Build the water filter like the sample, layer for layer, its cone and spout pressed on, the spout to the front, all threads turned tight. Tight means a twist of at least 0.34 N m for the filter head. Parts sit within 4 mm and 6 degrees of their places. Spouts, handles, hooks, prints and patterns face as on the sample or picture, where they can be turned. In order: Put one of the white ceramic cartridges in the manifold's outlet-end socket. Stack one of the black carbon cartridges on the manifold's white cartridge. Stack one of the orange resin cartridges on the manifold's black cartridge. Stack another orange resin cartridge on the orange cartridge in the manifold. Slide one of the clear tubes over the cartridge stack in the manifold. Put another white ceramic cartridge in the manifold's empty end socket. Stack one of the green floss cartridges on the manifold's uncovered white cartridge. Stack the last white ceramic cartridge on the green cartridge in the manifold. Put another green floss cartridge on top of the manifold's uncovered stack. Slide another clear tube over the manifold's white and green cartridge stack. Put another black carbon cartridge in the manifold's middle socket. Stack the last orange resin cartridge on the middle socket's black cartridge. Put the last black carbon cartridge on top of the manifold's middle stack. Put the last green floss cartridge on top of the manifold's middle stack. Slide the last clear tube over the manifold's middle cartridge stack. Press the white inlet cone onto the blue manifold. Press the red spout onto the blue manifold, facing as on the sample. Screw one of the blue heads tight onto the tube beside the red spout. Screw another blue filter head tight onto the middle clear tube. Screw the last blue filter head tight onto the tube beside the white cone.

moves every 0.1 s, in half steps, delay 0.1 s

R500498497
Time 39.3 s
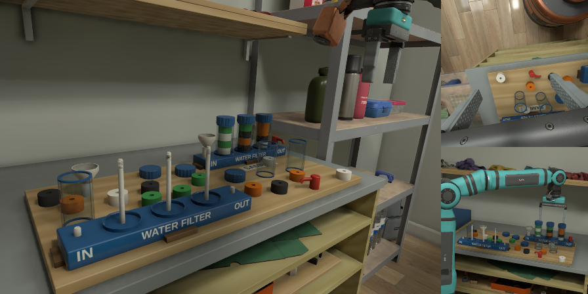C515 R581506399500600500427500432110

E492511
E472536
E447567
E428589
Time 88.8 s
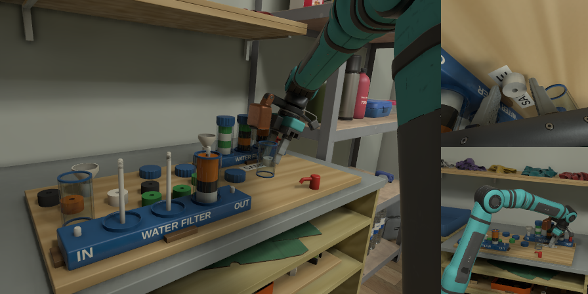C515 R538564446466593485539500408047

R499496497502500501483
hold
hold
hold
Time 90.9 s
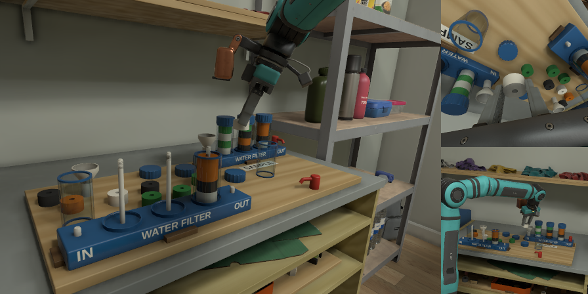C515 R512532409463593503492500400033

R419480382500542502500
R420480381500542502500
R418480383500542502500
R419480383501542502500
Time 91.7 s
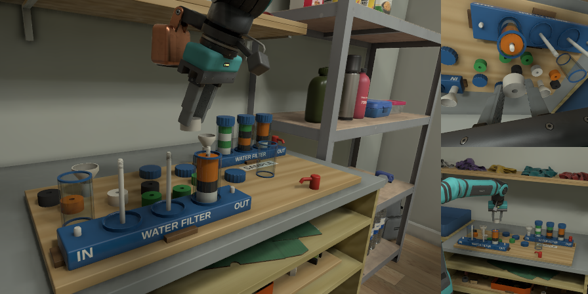C515 R486527373468593519449500414033

R420486383500544500500
R422492386500542503500
R431510399500538503500
R444528417500530503500
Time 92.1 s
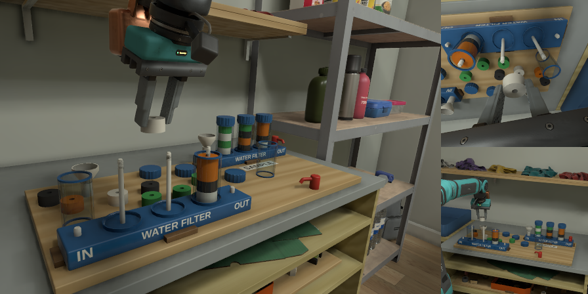C515 R472525352475593527428501430033

R464528448
R482518472
hold
hold
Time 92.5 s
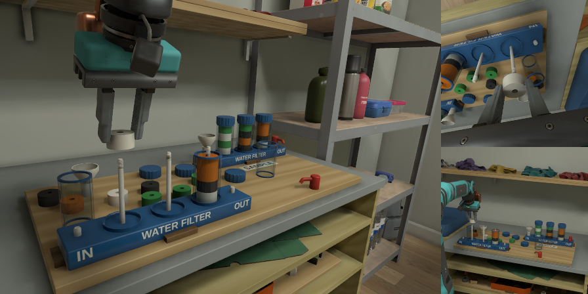C515 R466529344477593530421500438033

hold
R501498498
hold
hold
R503500500
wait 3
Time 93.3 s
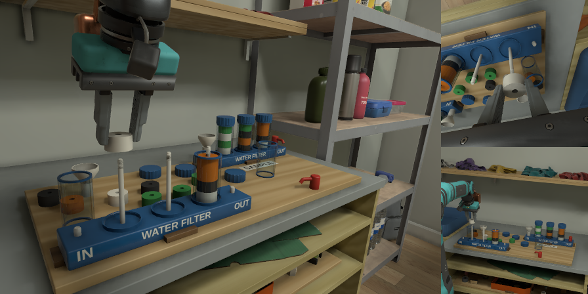C515 R466529344477593529421500438033

hold
R503508500
R503518500
R503526500
R501530498
R501546498
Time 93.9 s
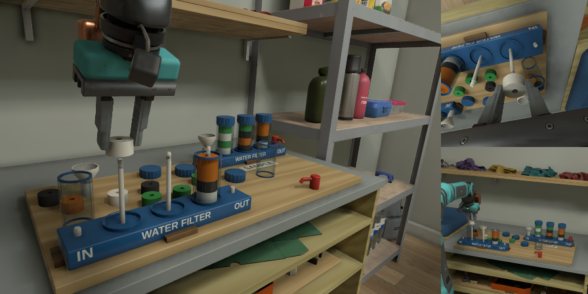C515 R466532344477593529421500438033

R501564498
R501582498
R501590498
R502592497
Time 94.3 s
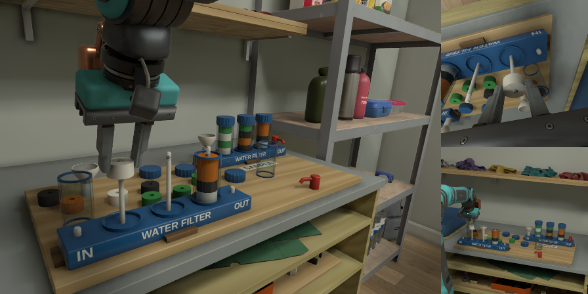C515 R466542344477593529421500438033

R502588497
R503568500
R503546500
R503524500
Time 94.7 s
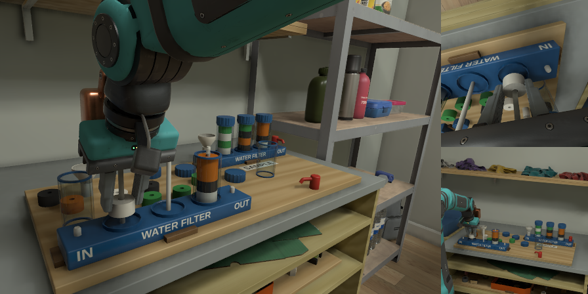C515 R466554344477593529421500438033

hold
hold
hold
R501500498500502500513
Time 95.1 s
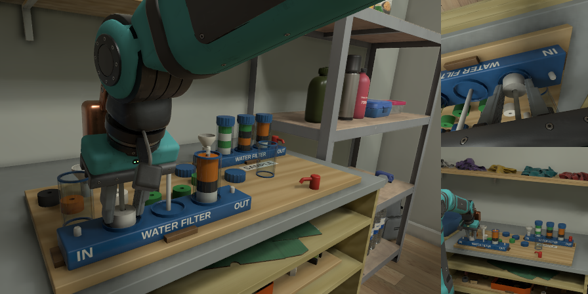C515 R466557344477593530421500438033

hold
hold
R501496498500500500500
R501484498
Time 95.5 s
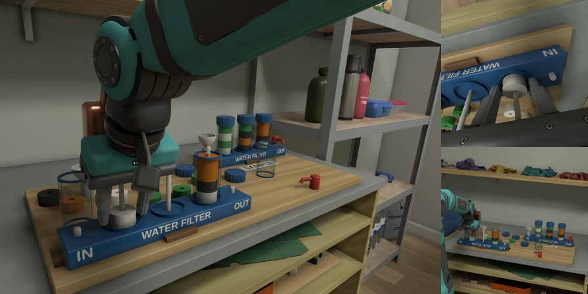C515 R466558344477593530421500439046

R500460500
R502428501
R504396505498502499500
R509378515497504498500
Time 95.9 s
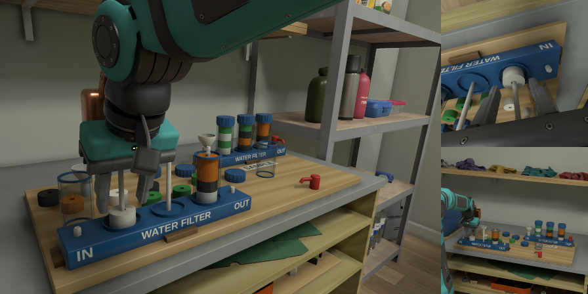C515 R466551344477593530421500439046

R512368527494508495500
R522390547489514492500
R532432574481522488500
R541482596478528486500
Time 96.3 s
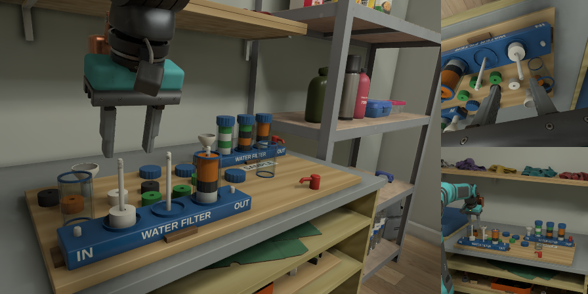C515 R469532351482595526417500444046

R549522610474532485500
R549550611475532484500
R550568606474530485500
R545582597475528487500
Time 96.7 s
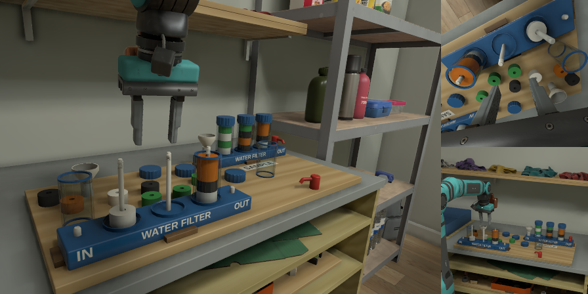C515 R476537368493599514409500459046

R541594589478526490500
R535598577481522492500
R529598560485518494500
R520578541489512496500
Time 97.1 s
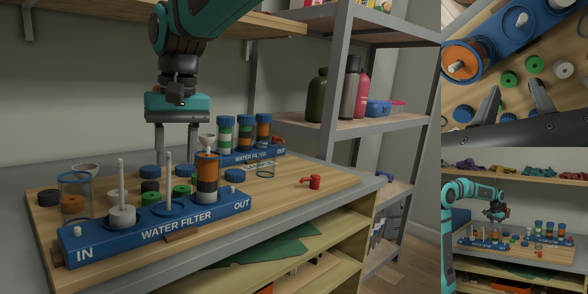C515 R482552381499600503404500471046

R512548523
hold
hold
hold
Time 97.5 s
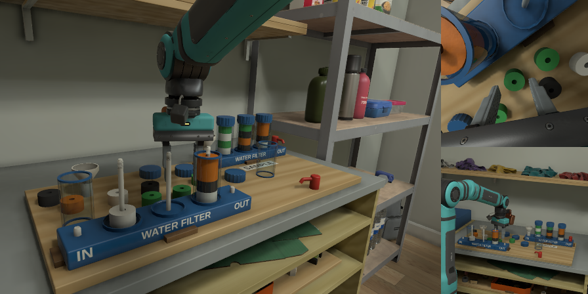C515 R483558384500600500404500473046

hold
R501516498
R501530498
R501540496
R501536498
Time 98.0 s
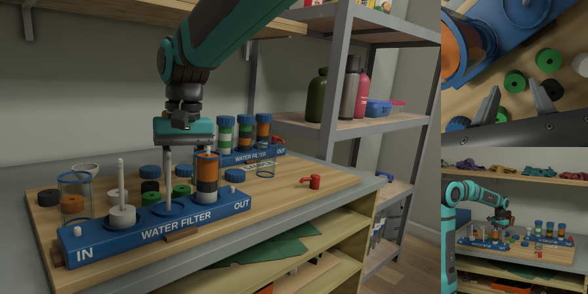C515 R483561384500600500404500473046

hold
R501510498
hold
hold
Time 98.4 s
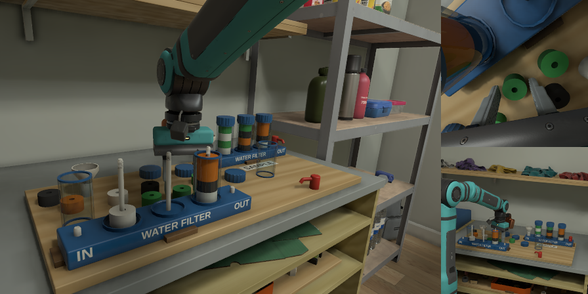C515 R483565384500600500404500473046

hold
R501498498500500500483
hold
hold
hold
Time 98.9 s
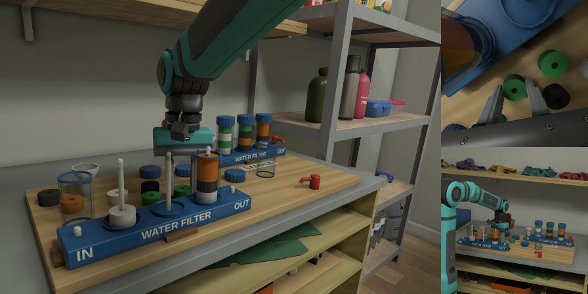C515 R483565384500600500404500473035

R499494498
R498472493500500500494
R494446484
R487416465502498501500
R480396447500496500500
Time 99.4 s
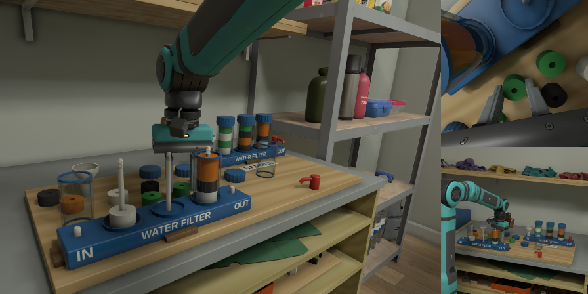C515 R483561383500600500404500473035

R470386429500492500500
R465388417500492500500
R459398405500490500500
R457410395500490500500
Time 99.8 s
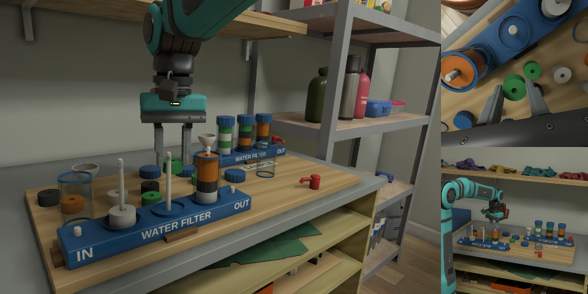C515 R478544372500600500405500470035

R455418387500490500500
R453430385499490502500
R455452388497490501500
R458476399497490501500
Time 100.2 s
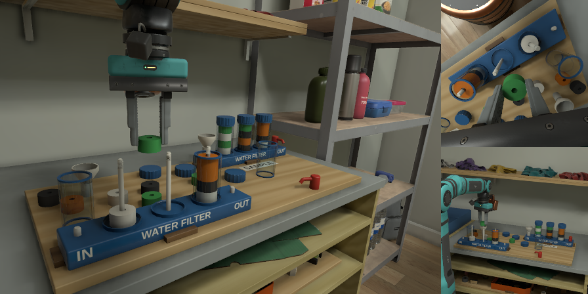C515 R471532355500600501407501465035

R472494429
R484500459
hold
hold
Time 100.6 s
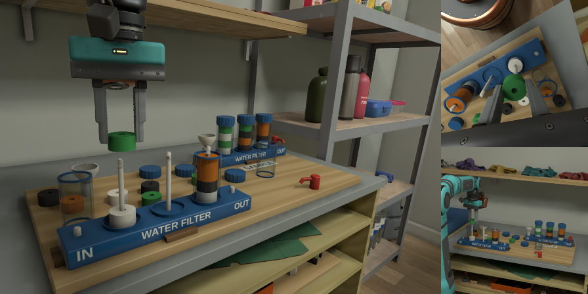C515 R466530344500600500408500461035

hold
hold
R501506498
R501516498
R501524498
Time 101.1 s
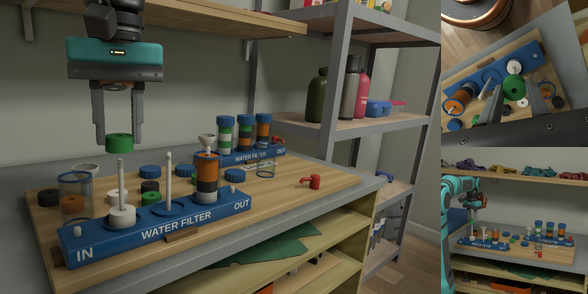C515 R466531344500600500408500461035

R500530500
R502550501
R502574501
R503594499
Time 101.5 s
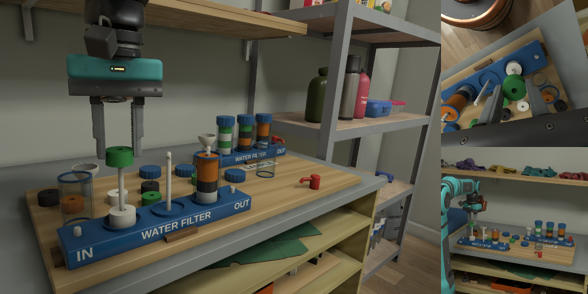C515 R466538344500600500408500461035

R501598498
R501578498
R501552498
hold
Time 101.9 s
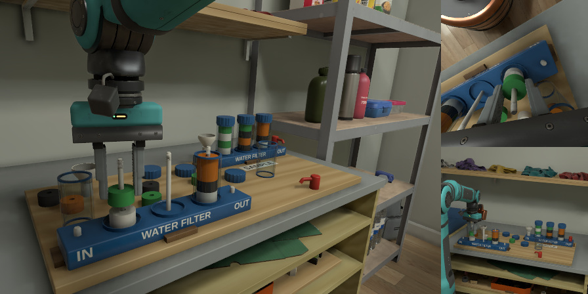C515 R466552344500600500408500461035

hold
hold
hold
R501500498500500500512
hold
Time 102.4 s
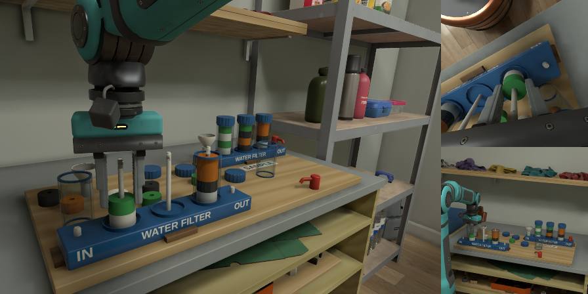C515 R466553344500600500408500461035

hold
hold
R502494501
R500474504
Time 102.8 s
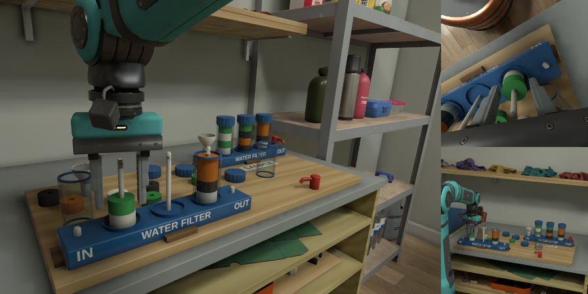C515 R466553344500600500408500461047

R496452514
R485440541
R472442573
R459462602
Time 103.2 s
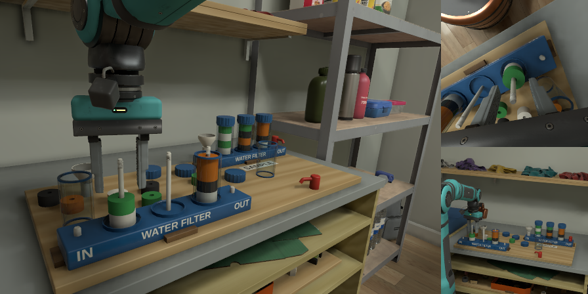C515 R464546349500600500408500461047

R454488615
R457528612
R463560599
R470580581
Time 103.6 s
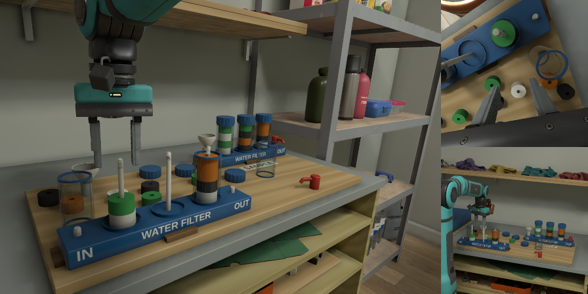C515 R458546365500600499408500461047

R476578562
R486556539
R494530519
hold
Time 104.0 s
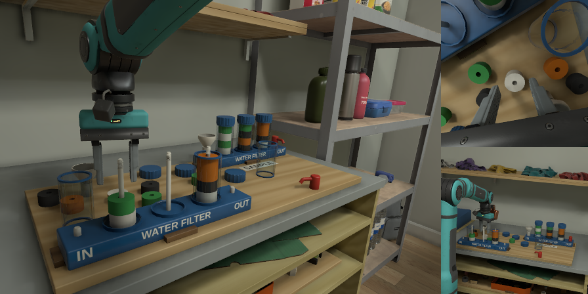C515 R454558375500600499408500461047

hold
hold
R500516500
R500532500
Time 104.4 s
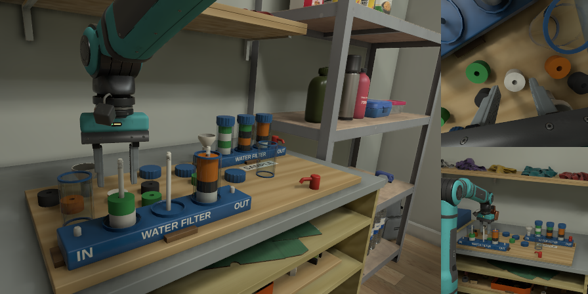C515 R454558375500600500408500461047

R500540500
R501536498
R501522498
hold
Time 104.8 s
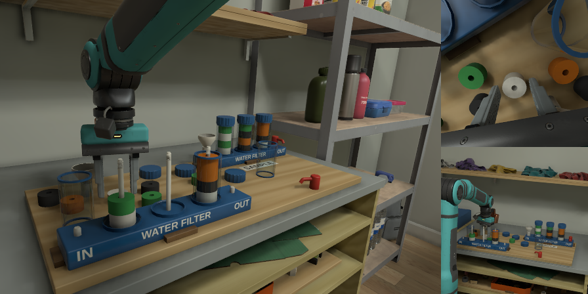C515 R454564375500600500408500461047

hold
hold
hold
R501498498500500500483
hold
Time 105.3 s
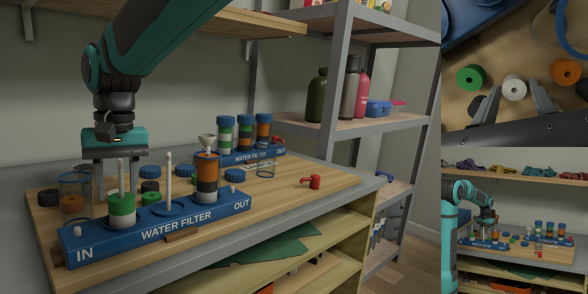C515 R454565375500600500408500461047

hold
hold
R504484495500500500493
R505458487
R512426471502500501504
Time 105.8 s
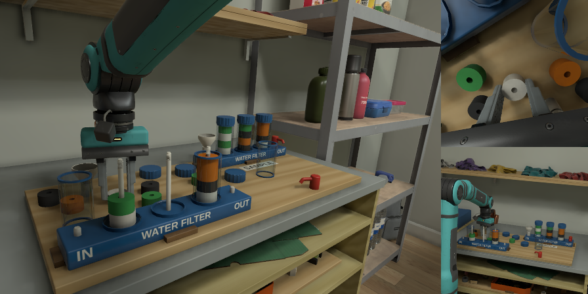C515 R454563375500600500408500461035

R522400448
R530386430
R532380418
R535378413
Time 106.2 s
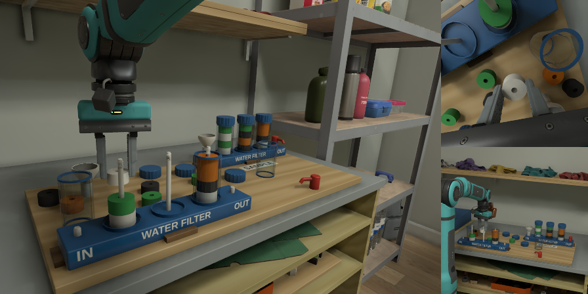C515 R458547366500600501408500461035

R536380409498500499500
R540400406
R541434402
R536468415
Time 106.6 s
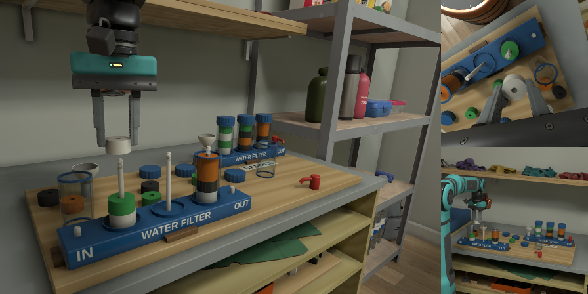C515 R463531351500600501408500461035

R523488445
R512496472
hold
hold
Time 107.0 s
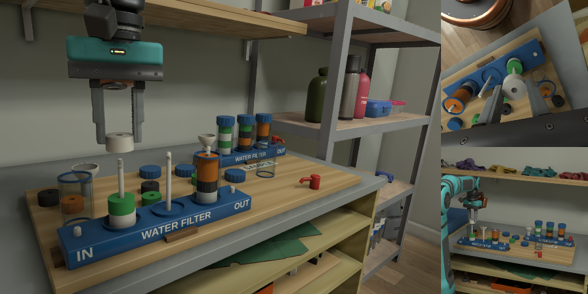C515 R466530345500600500408500461035

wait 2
R501506498
R502516496
R502522496
R501528498
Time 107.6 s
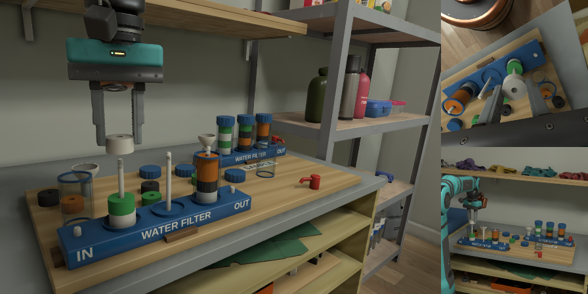C515 R466532344500600500408500461035

R501540498
R501556498
R501566498
R501568498
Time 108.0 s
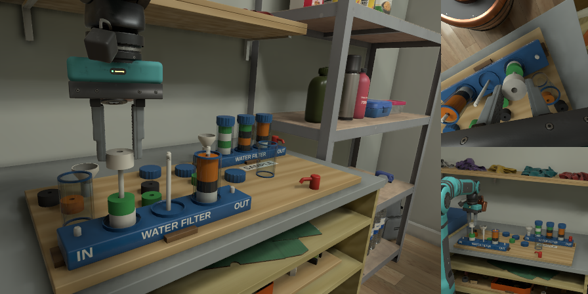C515 R466537344500600500408500461035

R503556499
R503538499
R503520499
hold
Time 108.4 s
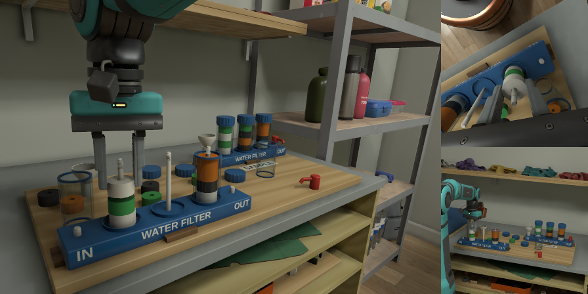C515 R466547344500600500408500461035

R501502498
hold
hold
R501498498500500500511
hold
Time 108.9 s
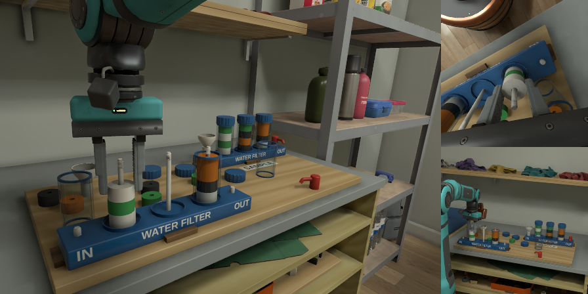C515 R466548344500600500408500461037

hold
hold
R502484501
R502460505
R505436524500502500500
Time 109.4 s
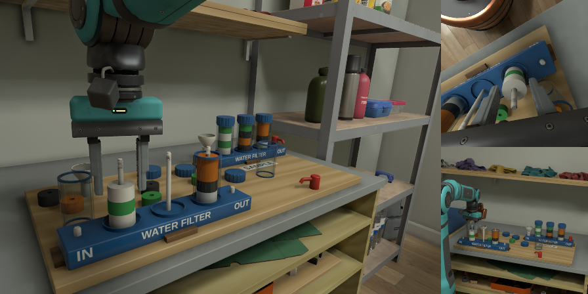C515 R466548344500600500408500461046

R510424550500506500500
R511450576500510500500
R514502592500512500500
R515554598500514500500
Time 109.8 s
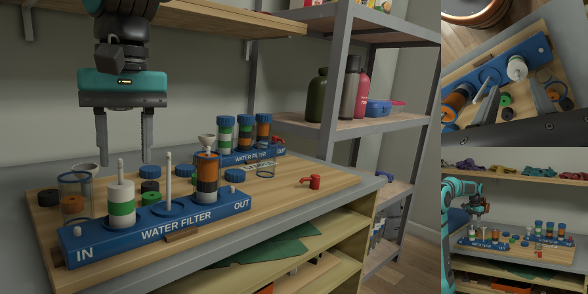C515 R467538352500600500407500464046

R517590598500514500500
R514598592502512501500
R514594580503510499500
R510574562
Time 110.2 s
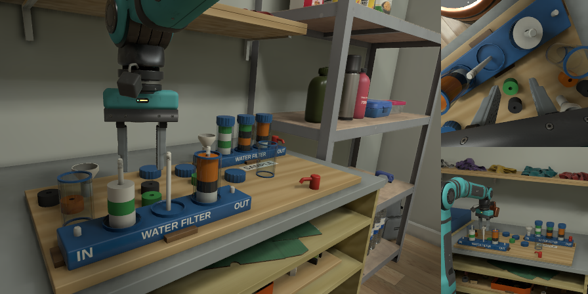C515 R469550367500600499404500471046

hold
R504520516502502501500
hold
hold
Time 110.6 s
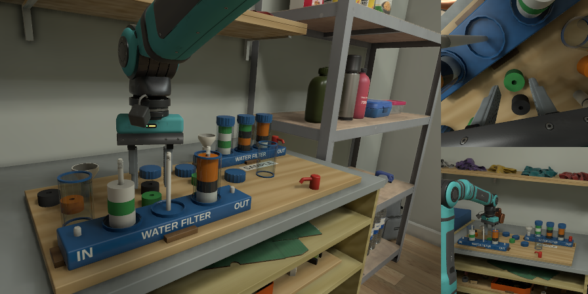C515 R470558374500600500404500473046

hold
R501514498
R501530498
R501538498
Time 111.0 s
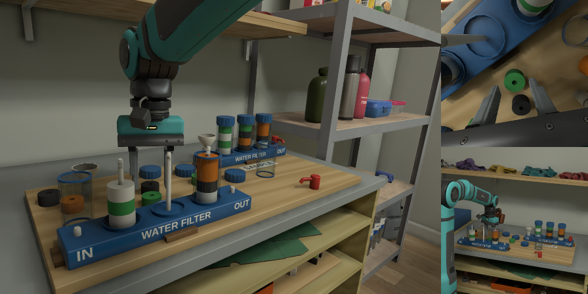C515 R470560374500600500404500473046

R500534500
R502522499
hold
hold
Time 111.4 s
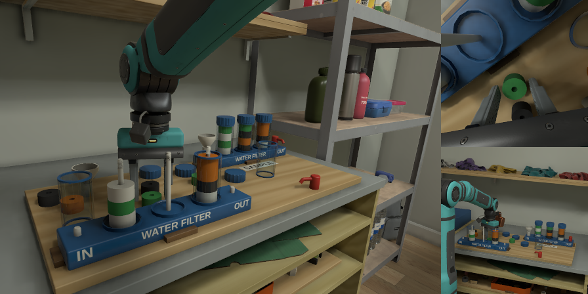C515 R470565374500600500404500473046

hold
hold
R500498500500500500483
hold
hold
